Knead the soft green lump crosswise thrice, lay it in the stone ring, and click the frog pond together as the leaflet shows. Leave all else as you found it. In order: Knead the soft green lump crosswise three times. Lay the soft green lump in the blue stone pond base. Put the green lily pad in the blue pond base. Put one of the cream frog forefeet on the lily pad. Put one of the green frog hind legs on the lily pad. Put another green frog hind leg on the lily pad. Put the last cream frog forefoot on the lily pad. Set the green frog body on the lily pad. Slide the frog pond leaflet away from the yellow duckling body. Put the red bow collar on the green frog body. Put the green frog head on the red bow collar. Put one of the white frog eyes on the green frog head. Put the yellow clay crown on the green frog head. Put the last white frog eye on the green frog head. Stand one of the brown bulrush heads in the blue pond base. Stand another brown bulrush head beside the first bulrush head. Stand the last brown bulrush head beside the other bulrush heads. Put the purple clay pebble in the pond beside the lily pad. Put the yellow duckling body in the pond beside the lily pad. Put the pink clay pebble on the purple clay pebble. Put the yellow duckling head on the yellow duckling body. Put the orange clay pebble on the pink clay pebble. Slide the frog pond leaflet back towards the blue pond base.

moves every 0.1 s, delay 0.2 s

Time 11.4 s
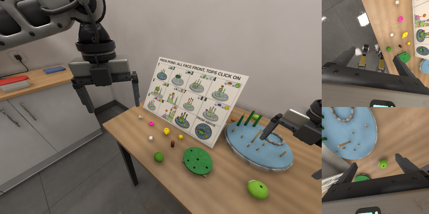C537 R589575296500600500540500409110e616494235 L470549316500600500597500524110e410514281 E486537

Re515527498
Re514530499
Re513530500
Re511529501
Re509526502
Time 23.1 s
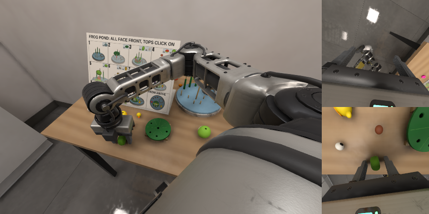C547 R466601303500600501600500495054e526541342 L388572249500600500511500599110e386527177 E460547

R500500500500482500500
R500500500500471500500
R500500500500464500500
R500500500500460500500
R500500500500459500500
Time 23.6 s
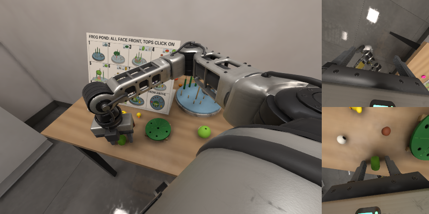C547 R466601303500600500596500527054e526540342 L388572249500600500511500599110e386527177 E460547

R500500500500459500500
R500500500500459500500
R500500500500461500500e498492500
R500500500500463500500
R500500500500468500500
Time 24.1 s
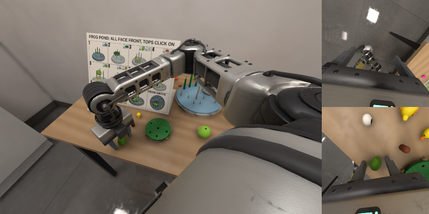C547 R466601303499600500550500587054e526538342 L388572249500600500511500599110e386527177 E460547

R500500500500474500500
R500500500500483500500
R500500500500493500500
R500500500500498500464
hold
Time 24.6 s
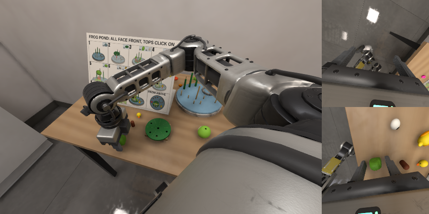C547 R466601303499600500505500600054e526537342 L388572249500600500511500599110e386527177 E460547

hold
hold
hold
hold
hold
hold
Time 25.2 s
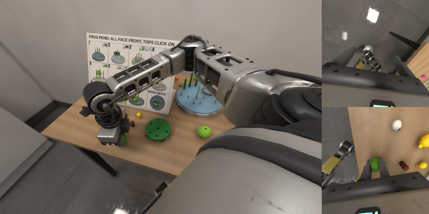C547 R466601303499600500504500600020e526537342 L388572249500600500511500599110e386527177 E460547

hold
R500501500500500500511
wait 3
R500499500500500500497
hold
R500500500500500500497
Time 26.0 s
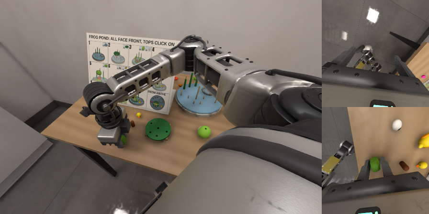C547 R466601303499600500504500600028e526537342 L388572249500600500511500599110e386527177 E460547

hold
R500500500500500500497
hold
R500500500500500500497
hold
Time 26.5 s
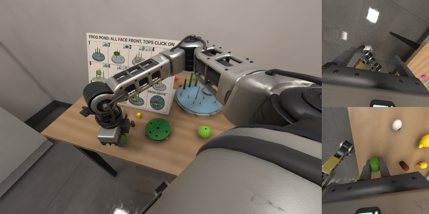C547 R466601303499600500504500600022e526537342 L388572249500600500511500599110e386527177 E460547

hold
hold
R500490501
R501479501500501500500
R505470503500504500500
R512466508500507499500
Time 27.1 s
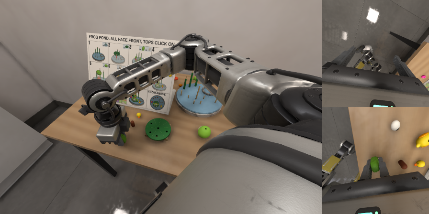C547 R466596303499600500505500600020e526535342 L388572249500600500511500599110e386527177 E460547

R522472515500514500500
R531481521500520500500
R536487525500522499500
R536488525500522500500
R536489525500523500500
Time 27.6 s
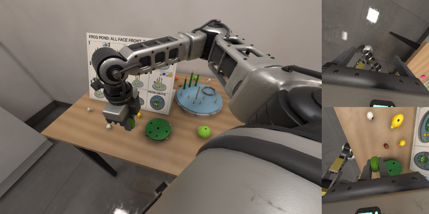C547 R479583312500600500533500595019e544528344 L388572249500600500511500599110e386527177 E460547

R537489525500523499500
R536489524500523499500
R536489525500523500500
R536489525500522500500e543498483
R536489525500522499500e540496481
